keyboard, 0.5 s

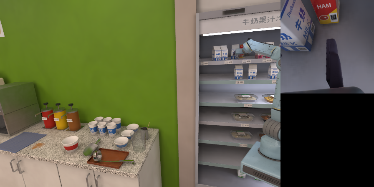R 887 113 1511, 30 35 89, 95 1 -32, 72. Base. Camera 777, -2 25 97, 100 8 0

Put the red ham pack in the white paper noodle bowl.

> a26 w9 x1
